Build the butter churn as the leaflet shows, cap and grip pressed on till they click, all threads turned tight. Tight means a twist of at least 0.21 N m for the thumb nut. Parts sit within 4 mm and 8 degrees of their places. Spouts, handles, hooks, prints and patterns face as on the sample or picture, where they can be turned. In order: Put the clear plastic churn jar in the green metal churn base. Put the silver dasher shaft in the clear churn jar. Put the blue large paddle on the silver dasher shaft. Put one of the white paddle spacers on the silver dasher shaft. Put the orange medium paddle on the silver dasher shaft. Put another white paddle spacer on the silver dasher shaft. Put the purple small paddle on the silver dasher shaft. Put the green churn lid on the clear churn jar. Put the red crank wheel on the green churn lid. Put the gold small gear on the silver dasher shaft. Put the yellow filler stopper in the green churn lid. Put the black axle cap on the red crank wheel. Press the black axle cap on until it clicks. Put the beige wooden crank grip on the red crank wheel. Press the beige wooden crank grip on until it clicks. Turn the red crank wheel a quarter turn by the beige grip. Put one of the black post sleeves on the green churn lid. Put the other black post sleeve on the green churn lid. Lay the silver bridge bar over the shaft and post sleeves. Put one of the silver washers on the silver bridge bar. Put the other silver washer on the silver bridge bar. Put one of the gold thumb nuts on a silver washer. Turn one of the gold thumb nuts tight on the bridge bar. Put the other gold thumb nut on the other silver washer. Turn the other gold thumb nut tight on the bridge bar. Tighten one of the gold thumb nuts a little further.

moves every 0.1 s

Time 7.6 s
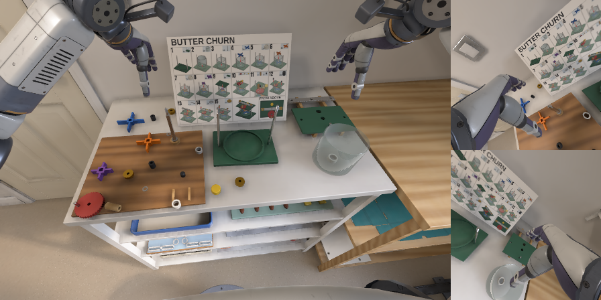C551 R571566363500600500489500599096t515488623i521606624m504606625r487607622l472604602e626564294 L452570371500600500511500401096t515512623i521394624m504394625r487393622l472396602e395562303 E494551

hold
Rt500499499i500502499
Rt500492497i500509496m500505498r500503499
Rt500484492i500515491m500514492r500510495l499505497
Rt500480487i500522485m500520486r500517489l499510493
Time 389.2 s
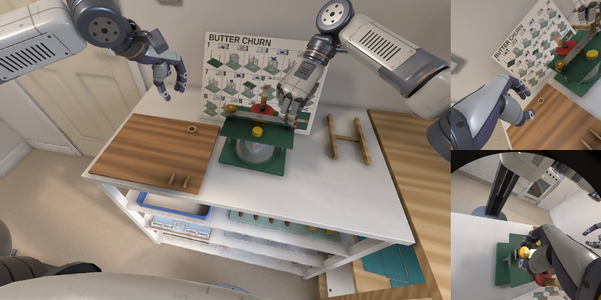C551 R545589356500600500430500429022t515529624i524566625m506566626r490540562l479539555e594551305 L467576366500600500449500414031t515476624i524431625m506430626r490460566l479461559e382543307 E512551

R501501500500523500500t501515496m500489496r500500497l500500498
R501501500500545500500l500500498e541504476
R502501500501558500500r500501497l500501498
R502501500500561500500e548497464
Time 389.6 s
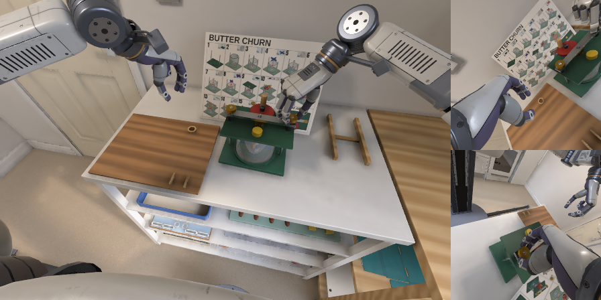C551 R545589356501600500402501480021t515529624i524565625m506566625r490540558l479540553e607552298 L467576366500600500449500414031t515476624i524431625m506430626r490460566l479461559e382543307 E512551

R501501500500561500500l500501499
R501501500500559500500e535482465
R501501500501555501500r499501499l500501499
R501501500501550501500e516475479
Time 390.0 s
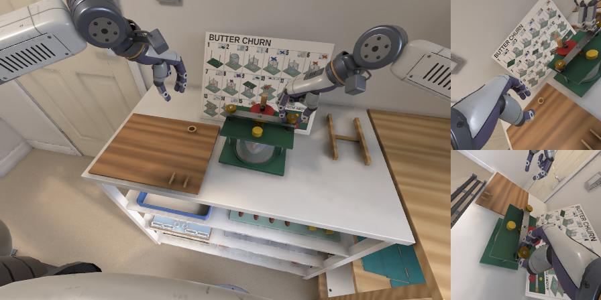C551 R545589356500600500416500554021t515529624i524565625m506566625r490541557l478541552e621547285 L467576366500600500449500414031t515476624i524431625m506430626r490460566l479461559e382543307 E512551

R501501500500546500500
R501501500500546500500t502515496r500502499
R501501500500545500500e494473500
R501501500500547500500
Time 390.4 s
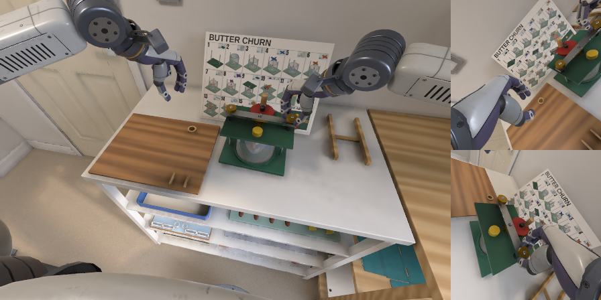C551 R545589356500600500456500590021t516529624i524565625m506566625r490543556l478541551e622537282 L467576366500600500449500414031t515476624i524431625m506430626r490460566l479461559e382543306 E512551

R500501500500550500500
R500501500500554500500
R500501500500558500500e464484529
R500501500499561500500
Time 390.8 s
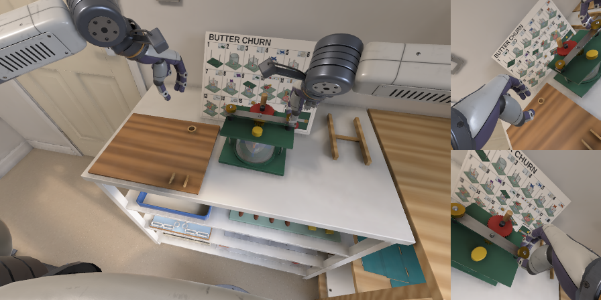C551 R545589356499600500525500597021t516529624i524565625m506565625r490543556l478541551e612530290 L467576366500600500449500414031t515476624i524431625m506430626r490460566l479461559e382543307 E512551

R500501500499562499500e451489533
R500501500499562499500t499515495e449494531
R500501500500561499500e447484524
R500501500500554500500t500510497i499495499m500494498e453482516
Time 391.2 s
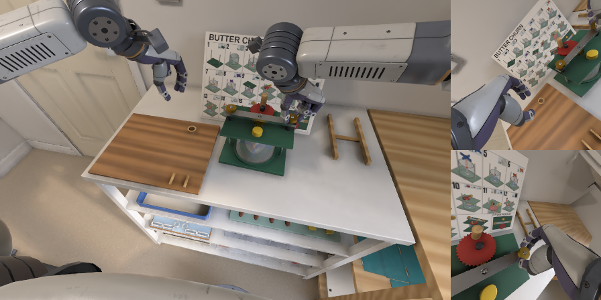C551 R545589356500600500589500546021t515528624i524564625m506565625r490543556l478541551e592526302 L467576366500600500449500414031t515476624i524431625m506430626r490460566l479461559e382543306 E512551

R500500500500533500500t501503500i500499500m500499500
R500500500500513500500t501499500i500502500m500502500
Rt501497500i500504500m500503500
Rt501497500i500504500m500503500
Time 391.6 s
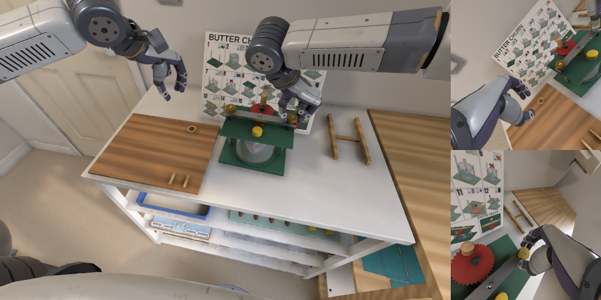C551 R545589356500600500598500518027t516526624i524567625m506568626r490543556l478541551e585523304 L467576366500600500449500414031t515476624i524431625m506430626r490460566l479461559e382543306 E512551

Rm500502500
Ri500501500m500502500
R500500500t499499500r500500503l501498503
R500500500500493500500r500499504l500498505
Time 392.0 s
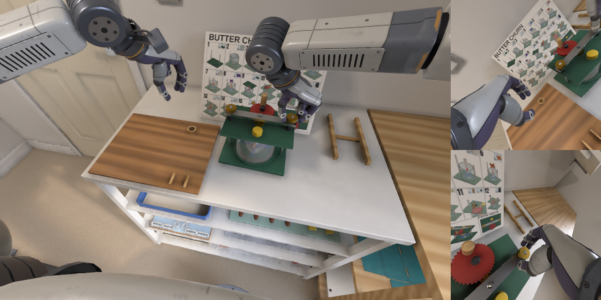C551 R545589356500600500598500518030t516524624i524569625m506570626r490543557l478541552e585523304 L467576366500600500449500414031t515476624i524431625m506430626r490460566l479461559e382543306 E512551

R500500500500474500500r500498507l500499504
R501500500500455500500i500501500l500500502e531492483
R501500499500444500500r500500503l501500502
R501499498500442500500r500500502e545498473
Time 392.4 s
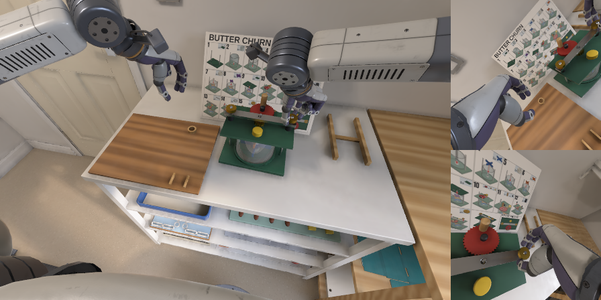C551 R545589356500600500571500571031t515524624i524570625m506570626r490541563l479539556e595521298 L467576366500600500449500414031t515476624i524431625m506430626r490460566l479461559e382543306 E512551

R501500499500442500500r500500502
R501500500500443501500l500500502e546510469
R501500500500444501500
R501500500500446501500r500499501l500500502e534513473
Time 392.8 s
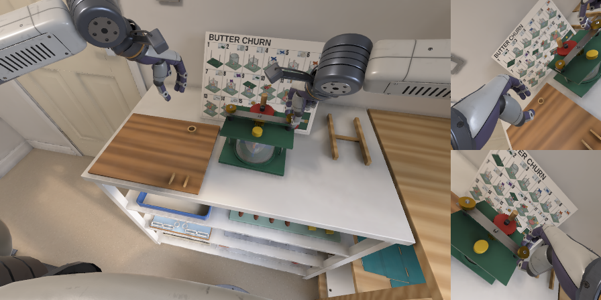C551 R545589355501600499500501600031t515524624i524570625m506570626r490541565l478539558e612525287 L467576366500600500449500414031t515476624i524431625m506430626r490460566l479461559e382543306 E512551

R500500500501450501500e525512479
R500500501501455501500
R500500501500457501500
R501500502500458501500e509528500
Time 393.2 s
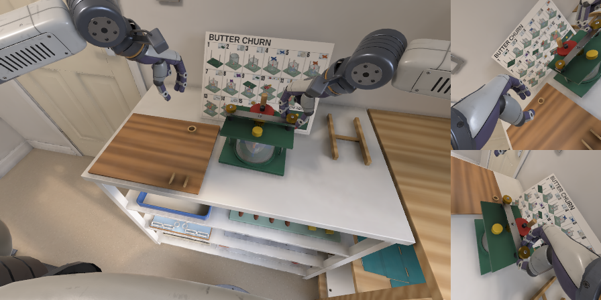C551 R545589356500600500442501582031t515524624i524570625m506570626r490540566l478539559e620530281 L467576366500600500449500414031t515476624i524431625m506430626r490460566l479461559e382543306 E512551

R501500501500457500500e506541506
R501500501500454500500e498554515
R501501500500449500500e487550523
R501501501500445500500
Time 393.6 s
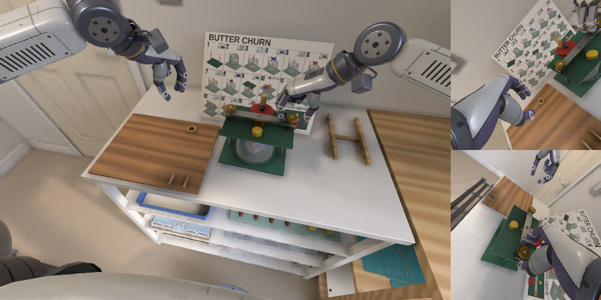C551 R546589356500600499405500530031t515524624i524570625m506570626r490540566l478539559e619548286 L467576366500600500449500414031t515476624i524431625m506430626r490460566l479461559e382543306 E512551

R500500501500443500500i500499500m500498500
R499500501500442500500t500504500i500495500m500494500
R499500500500442500500e455500535
R499500500500456500500i499495500m500500499
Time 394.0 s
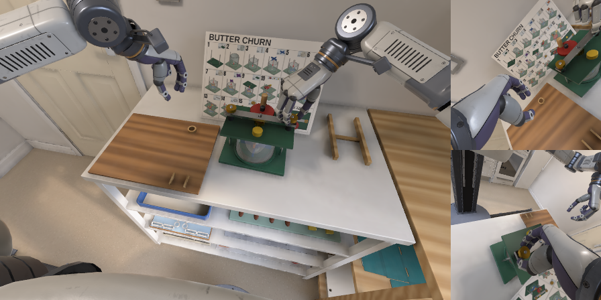C551 R546589356500600500407500463025t516526624i524567625m506567626r490540566l478539559e605553299 L467576366500600500449500414031t515476624i524431625m506430626r490460566l479461559e382543306 E512551

R500500500500476500500t499504500i499495500
R501500500t499503499i499498499m500497499
Rt500511497i499495498m500492498r500500498l501500498
Rt501517495i499492497m499489497r500500497
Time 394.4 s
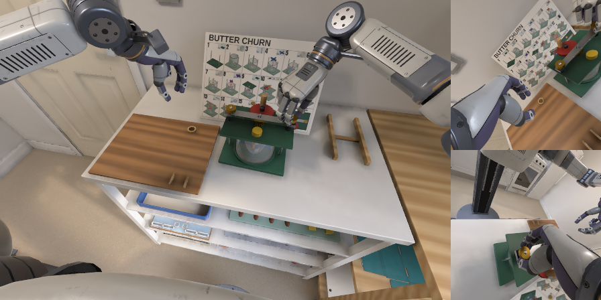C551 R545589356499600499417499445023t515528624i524566625m506566625r490540565l479539559e600553302 L467576366500600500449500414031t515476624i524431625m506430626r490460566l479461559e382543307 E512551

R500500500500505499500t502517495i499491498l501500497
R500500500501524499500t501511497i499494498m500493498r500500497
R501500500501544500500r500500497l501500498e539501473
R501500500500556500500t500512497l500500498
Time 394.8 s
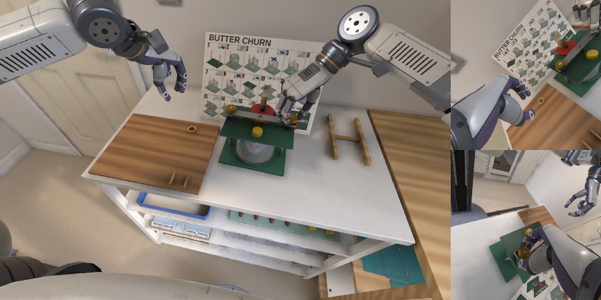C551 R546589356501600500402501480022t516528624i524565625m506566625r490540561l479539556e607553298 L467576366500600500449500414031t515476624i524431625m506430626r490460566l479461559e382543306 E512551

R501500500500558501500t500514496i499493498m500492497r500500497l500500498e541491464
R501500500500555500500t501515496i499492498m499490497l500500498
R501500500501553500500t501516495r500501497l500501498e526478471
R501500501501550500500m499490496l500501498
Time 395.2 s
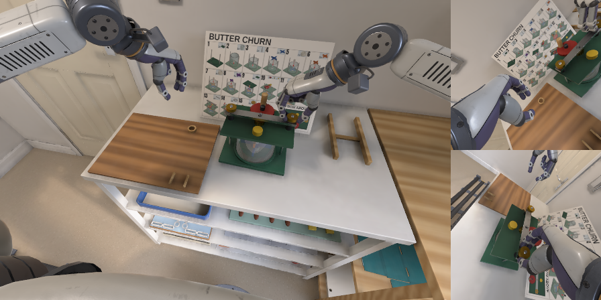C551 R545589356501600500414501552021t515529624i524565625m506566625r490540558l479540553e620547286 L467575366500600500449500414031t515476624i524431625m506430626r490460566l479461559e382543307 E512551

R501500501501548501500l500501498
R501500501500546501500i499492498r500501498e501475494
R501500501500546500500e495472500
R501500501500547499500
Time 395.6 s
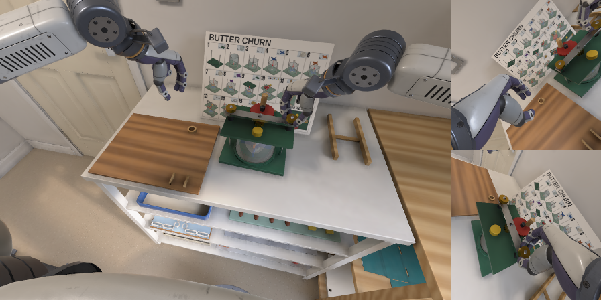C551 R545589356500600499454500589021t516529624i524565625m506565625r490541556l478541551e622538282 L467576366500600500449500414031t515476624i524431625m506430626r490460566l479461559e382543307 E512551

R500500500500550499500i498492498r499502499l500501499
R501500500500554500500e472482523
R501500501500558500500
R501500501500558500500
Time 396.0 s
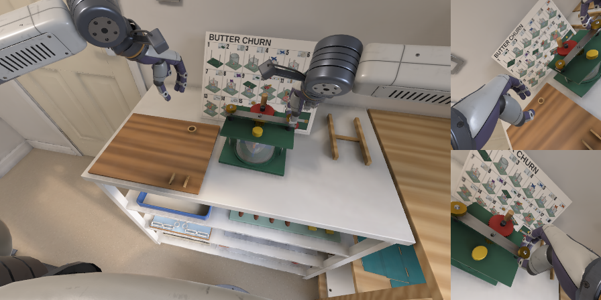C551 R545589356500600500533500594021t516528624i524564625m506565625r490543556l478542551e612531290 L467576366500600500449500414031t515476624i524431625m506430626r490460566l479461559e382543306 E512551

R501500501500558500500e455491531
R501500500500558500500
R501500500499559499500e449484524
R501500500499557499500t501515496i499494498m500493497e449479518
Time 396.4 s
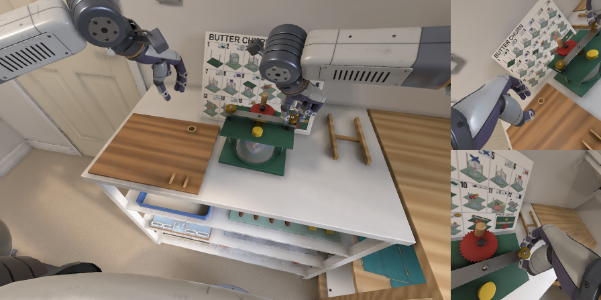C551 R545589356499600500590501543021t515528624i524564625m506565625r490543556l478542551e594528301 L467576366500600500449500414031t515476624i524431625m506430626r490460566l479461559e382543306 E512551

R501499499500541499500t500506498i500498499m500497499
Rt500499500i500501500m500501500
R501500499500504500500t500497500i500503500m500502500
Rt500497500m500503500
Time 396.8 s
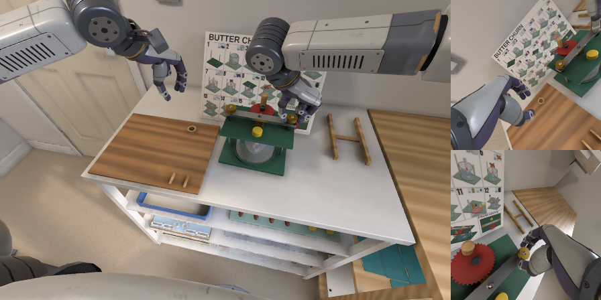C551 R545589356500600500598500518026t515525624i524566625m506566625r490543556l478542551e585524304 L467576366500600500449500414031t515476624i524431625m506430626r490460566l479461559e382543306 E512551

Rt500499500i500502500
R499500500500498500500
R500500500500483500500i500502500
R501500500500463500500m500501500r500499502l500499501e525492486
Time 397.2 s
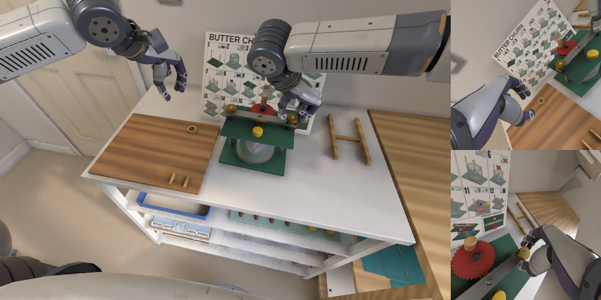C551 R545589356500600500595500531029t515524624i524568625m506569625r490543556l478542551e587524303 L467576366500600500449500414031t515476624i524431625m506430626r490460566l479461559e382543306 E512551

R501500499500449500500i500502500r500498506l501498505
R501500499500445501500r500498504l500498504
R500500499500445501500r500499507l501499506e544502473
R500500500500445500500t500499500r500499505
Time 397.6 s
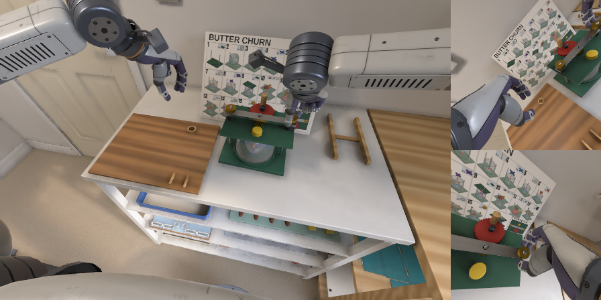C551 R545590356500600500557501583030t515524624i524569625m506569625r490541561l478539555e602523295 L467576366500600500449500414031t515476624i524431625m506430626r490460566l479461559e382543307 E512551

R500500500500446500500r500499505l501500504
R501500500500446501500r500500502e538514472
R501500500500448501500r500500501
R501500500500451501500
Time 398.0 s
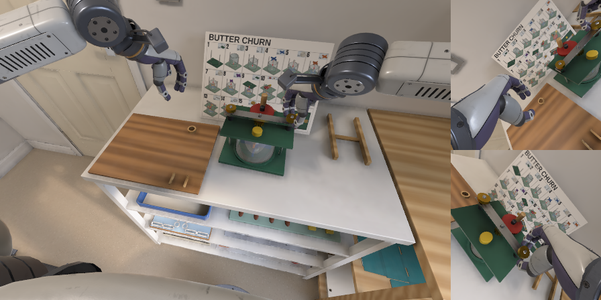C551 R545589356501600499479501598031t515523624i524569625m506569625r490540566l479539559e616527284 L467576366500600500449500414031t515476624i524431625m506430626r490460566l479461559e382543307 E512551

R500500501500454501500
R501500501500456501500
R501500501500457501500e507531502
R500500501500455501500e503546508
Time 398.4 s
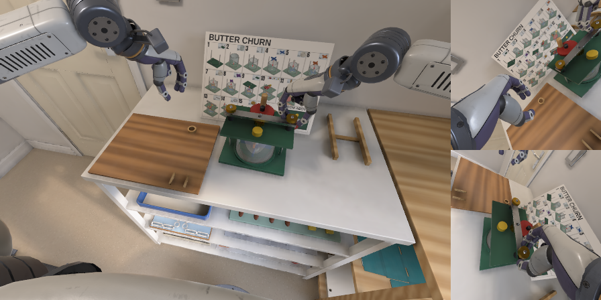C551 R546589356500600499427501569031t515523624i524569625m506569625r490540566l479539559e622536282 L467576366500600500449500414031t515476624i524431625m506430626r490460566l479461559e382543306 E512551

R500501501500452500500e494551516
R501501501500449500500
R501500501500446500500
R499500500500444500500t500504500i500496500m500496500
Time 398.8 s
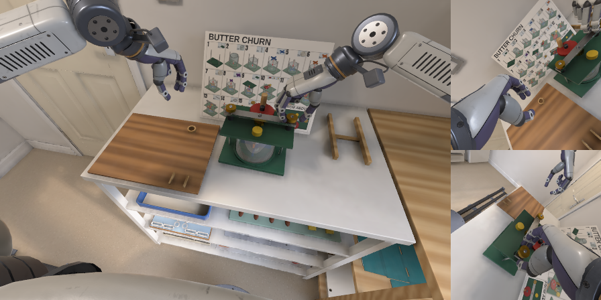C551 R546589356500600499400500505031t515523624i524570625m506570625r490540566l479539559e616551290 L467576366500600500449500414031t515476624i524431625m506430626r490460566l479461559e382543306 E512551

R499500500501445500500i500501500m500501500e461504534
R499500500500458500500m500501500
R500500500500478500500t500503500
Rt499500500i499499500m500499500
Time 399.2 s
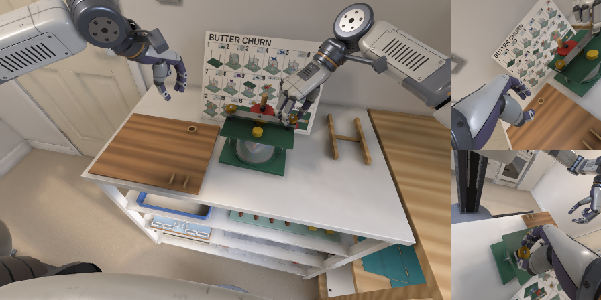C551 R546589356500600500409499459028t515527624i524571625m506570625r490540566l479539559e604553299 L467576366500600500449500414031t515476624i524431625m506430626r490460566l479461559e382543306 E512551

R501500500t500507498i499495499m500495499r500500499l500500499
Rt501513497i499492499m500492498r500500497l500500497
Rt502516495i499492498m500492497l501500497
Rt501509498i500496500m500496499r500500497
Rt501510497i499495499m500495498r500500497l501501498
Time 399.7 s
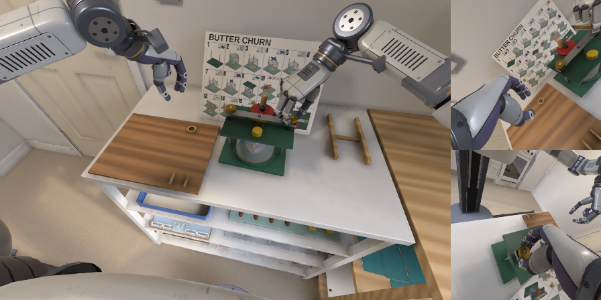C551 R546589356500600500409500459022t515530623i523567625m506567624r490540563l479539556e604553300 L467576366500600500449500414031t515476624i524431625m506430626r490460566l479461559e382543306 E512551

R499499499l500500498
Rt501511497i499494498m500494498r500500497l500500498
Rt501512497r500501497l500500498
Rt501513497l500501498
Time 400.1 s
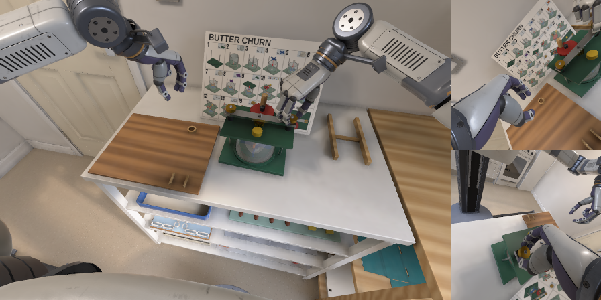C551 R545589356500600500409500459022t515529624i523566625m506566624r490540559l479540553e604553300 L467576366500600500449500414031t515476624i524431625m506430626r490460566l479461559e382543306 E512551

Rr500501497l500501498
Rt502514496l500501498
R499500500500505500500m500494498r500501498
R499500500500522500500t502515496i499494499l500501499
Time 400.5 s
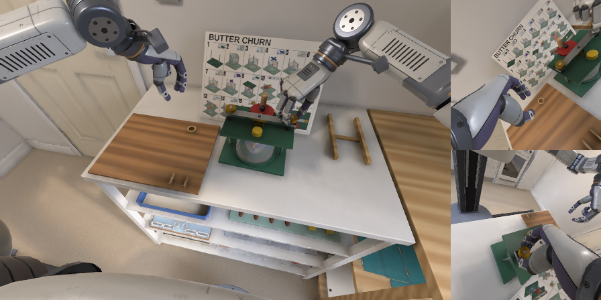C551 R545589356500600500407500463022t515529624i523566625m506566624r490541557l478541551e604553299 L467576366500600500449500414031t515476624i524431625m506430626r490460566l479461559e382543306 E512551

R500500499500541500500r500502499e533498475
R500500499500552500500t501517495i499493499m500494498
R500500499501554500500
R499500499501552500500i499492498m499493498e526485473
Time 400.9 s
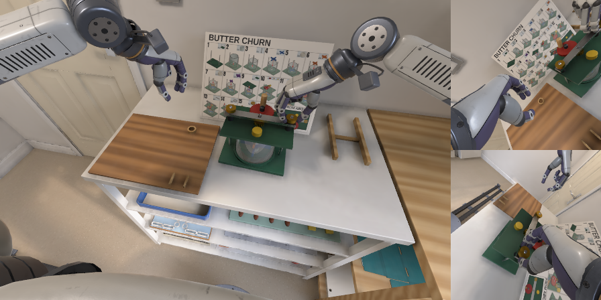C551 R545590356501600500405501530021t514530624i523566625m507566625r490543556l478542551e617551289 L467576366500600500449500414031t515476624i524431625m506430626r490460566l479461559e382543307 E512551

R499500499501550501500
R499500500500548501500
R499500500500547501500
R499500500500548500500e498489501
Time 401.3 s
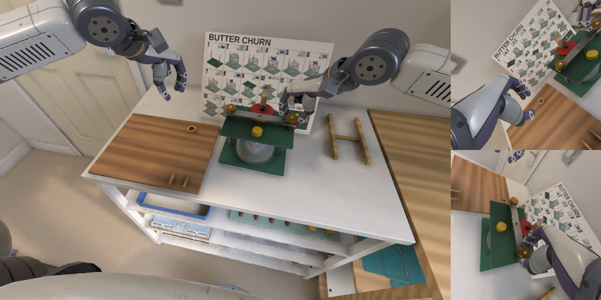C551 R545589355500600500442500582021t514530624i523566625m505566625r490543556l478542551e622544282 L467576366500600500449500414031t515476624i524431625m506430626r490460566l479461559e382543306 E512551

R499500500500550500500
R499500501500553500500
R500500501500554500500
R500500501500554500500t504516495
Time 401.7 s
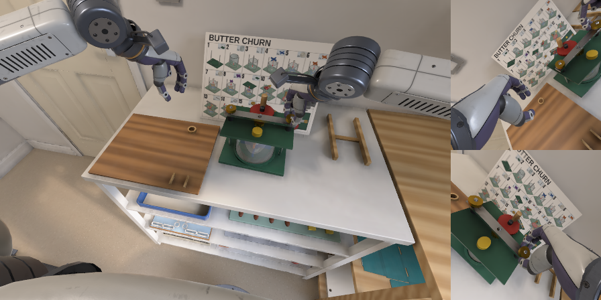C551 R545590355500600500500500600021t514530624i523566625m505566625r490543556l478542551e617541288 L467576366500600500449500414031t515476624i524431625m506430626r490460566l479461559e382543306 E512551

R500500501499554500500e462484530
R500500501499555499500
R500500501499555499500e455483528
R500500500499544499500t501508498i500496499m500497499e463483520
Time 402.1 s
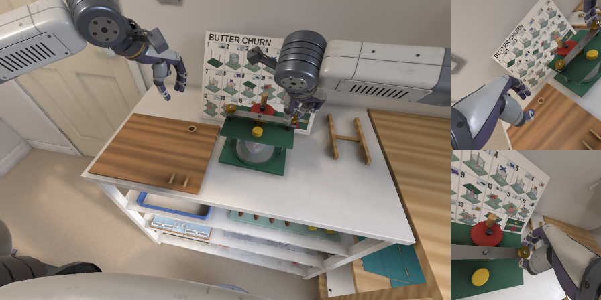C551 R545589356499600500573500569021t515530624i523566625m505566625r490543556l478542551e603535299 L467576366500600500449500414031t515476624i524431625m506430626r490460566l479461559e382543306 E512551

R500499500500525499500t499500500i500499500m500501500
Rt500498500i500502500m500502500
Rt500497500i500503500m500503500
R501500500499500500500
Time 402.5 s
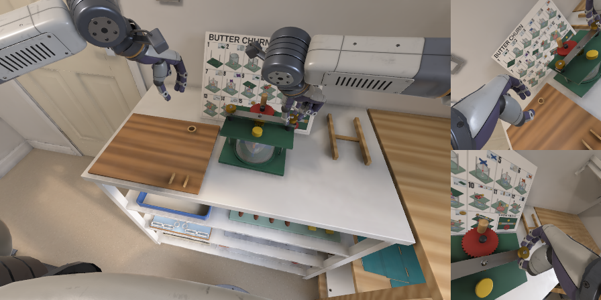C551 R545589356500600501581500558027t514526624i524569625m505568625r490543556l478542551e597532301 L467576366500600500449500414031t515476624i524431625m506430626r490460566l479461559e382543306 E512551

Ri500501500m500501500
R500501500499488500500
R500501500500468500500e523498485
R501500499500452500500t501499500r500499502l500499501
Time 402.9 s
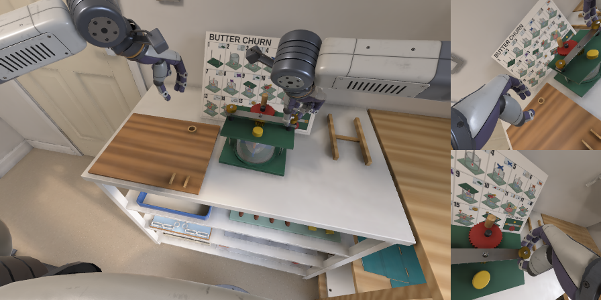C551 R545590356500600500563500577028t514526624i524569625m505569625r490543556l478542551e601532299 L467576366500600500449500414031t515476624i524431625m506430626r490460566l479461559e382543306 E512551

R501499499500445501500t501498500m501501500r500498506l501498505
R501499499500444501500i500501500r500498505l500498504e542510468
R501500500500443501500r500497505l501499506
R500500500500445500500r500498503
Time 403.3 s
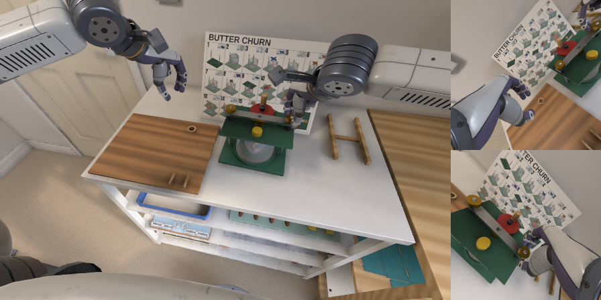C551 R545589355500600499502501600031t515524624i524570625m506570625r490540561l478540556e616535288 L467576366500600500449500414031t515476624i524431625m506430626r490460566l479461559e382543306 E512551

R501500500501449501500r500499503l501500504
R501499501501452501500l500500502
R501500501500453501500e508515494
R500500501500453501500r500501501
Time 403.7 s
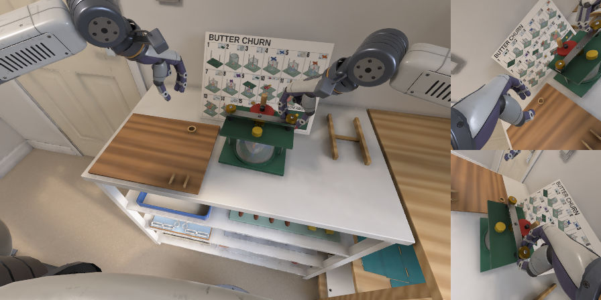C551 R545590355501600499433501574031t515524624i524570625m506570625r490539564l479539559e622542282 L467576366500600500449500414031t515476624i524431625m506430626r490460566l479461559e382543306 E512551

R500500501500452501500e494529511
R500501501500450500500r500501501
R500501501500446500500
R500500501501444500500i500499500m500499500
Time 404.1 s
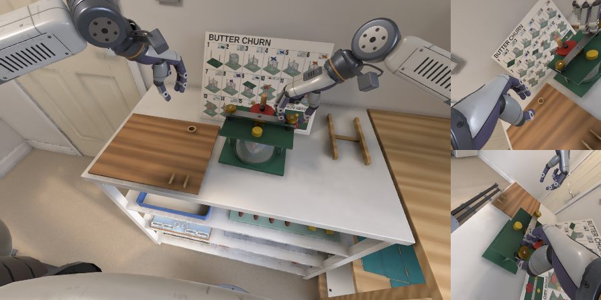C551 R545590356500600500401500515031t515524624i524570625m506570625r490540566l479539559e617551289 L467576366500600500449500414031t515476624i524431625m506430626r490460566l479461559e382543306 E512551

R499500500500443501500t500504500i500496500m500495500e463506533
R499500500500444500500
R499500500500458500500i500495500m500495500
R500500500500478500500t500498500i500495500m500501500
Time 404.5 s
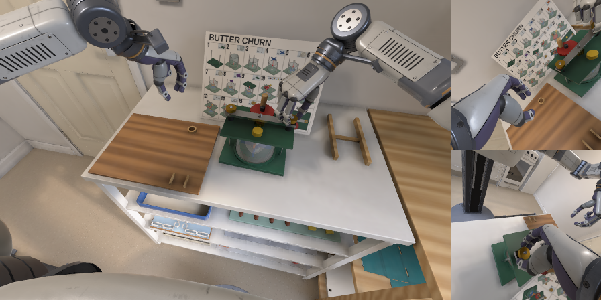C551 R545590356499600500411499455025t516526624i524566625m506566625r490540566l479539559e603553300 L467576366500600500449500414031t515476624i524431625m506430626r490460566l479461559e382543306 E512551

Rt499499500i500495500
R501500500500499499500t499501500i499500500m500499500
Rt500509499i499497499m500494499r500500499l500500499
R500500501t501514497i499494498m500492498r500500497l501500497
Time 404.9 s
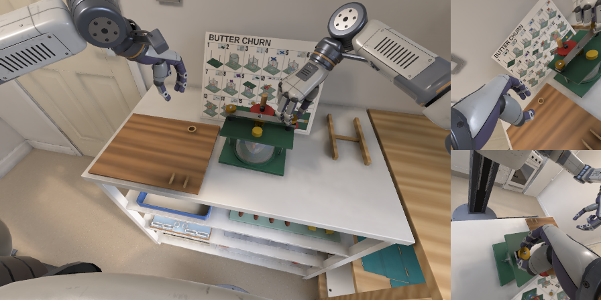C551 R545590356500600499414499449023t515527624i523565626m507565625r490540565l478540559e601553302 L467576366500600500449500414031t515476624i524431625m506430626r490460566l479461559e382543306 E512551

Rt501511497i500494498m500494498
Rt500512497i499494498m499494498r500500497
Rt501519494i498490497m499490496r500500497l500500498
Rt501525492i498487496m499487495l500500498
R500500501501514500500t502526490m500487494r499500497l500500498
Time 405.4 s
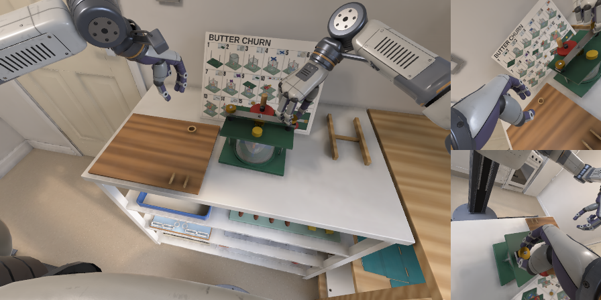C551 R545590356500600499413500450021t516528624i524563625m506564625r491540561l479540555e601553302 L467576366500600500449500414031t515476624i524431625m506430626r490460566l479461559e382543306 E512551

R500500501501535500500t502529490i498485495m499485494r499500497l500501498e530499480
R501500500500551500500t502532487i497484494m499483493l500501498
R501500500500557500500t502535485i497482493m499482492r500501498l500501498
R500500501500545501500m500481491l500501498e530493472
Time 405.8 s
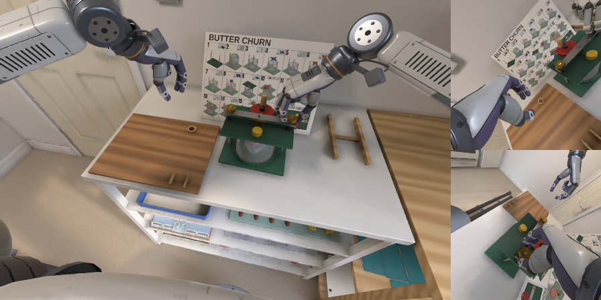C551 R545590356500600500401500513019t516529624i524563625m506565625r490541558l478541553e614553292 L467576366500600500449500414031t515476624i524431625m506430626r490460566l479461559e382543307 E512551

R500500501501524501500r500501499
Rr500501499
hold
hold
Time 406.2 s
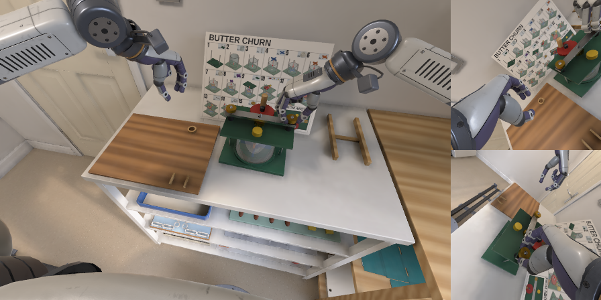C551 R545590355500600500403500525019t514529624i524562625m508565625r490542557l478541552e618551288 L467576366500600500449500414031t515476624i524431625m506430626r490460566l479461559e382543306 E512551

R501500501500519500500t505535485i497484494r500501499
R501500501499538499500
R501500501500549500500
R501500501500548500500
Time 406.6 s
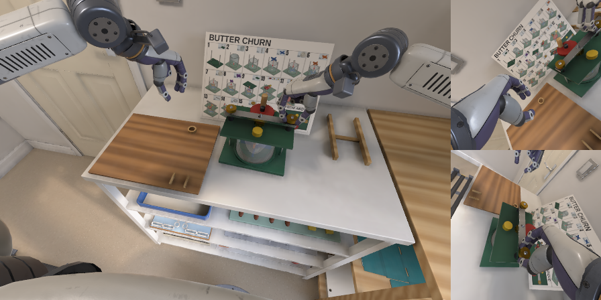C551 R545590356500600500426500567019t514529624i525562625m508565625r490542556l478541551e622547284 L467576366500600500449500414031t515476624i524431625m506430626r490460566l479461559e382543307 E512551

R501500501501542500500e503481494
R501500501501526500500
hold
R502500500500502500500t506535484m497480490r500501500
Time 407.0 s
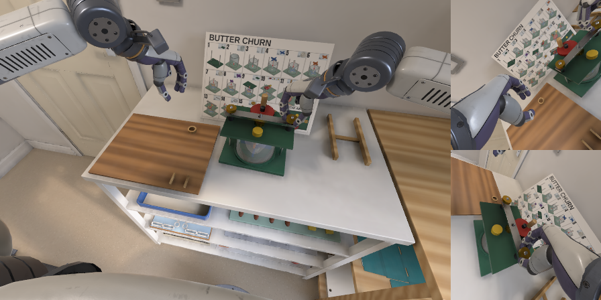C551 R545590356500600500449500586019t514529624i525561625m508565625r490542556l478541551e622543283 L467576366500600500449500414031t515476624i524431625m506430626r490460566l479461559e382543307 E512551

hold
hold
R502500500499513500500e498505503
R502500500499532500500e493513510
